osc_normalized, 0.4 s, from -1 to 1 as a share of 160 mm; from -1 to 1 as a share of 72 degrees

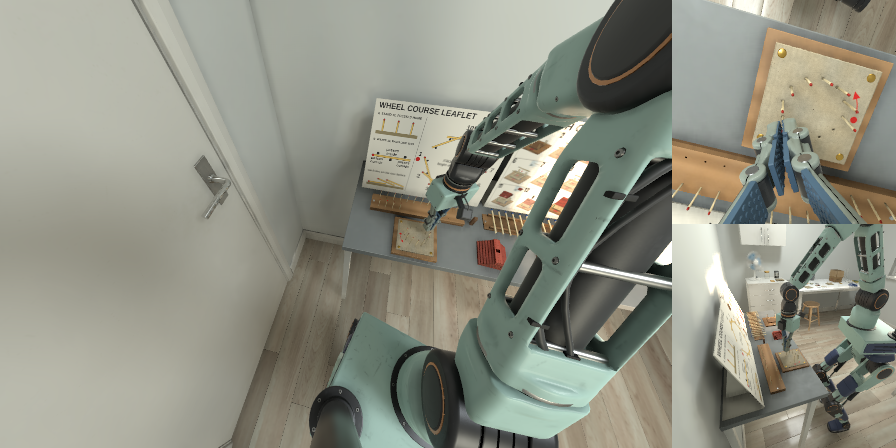R 447 91 69, 0 -1 -100, -71 70 0, 1. Camera -19 168 648, 48 26 -84, 47 -88 0

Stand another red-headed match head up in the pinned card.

[0.000, 0.000, -0.035, 0.000, 0.000, 0.000, 1.00]
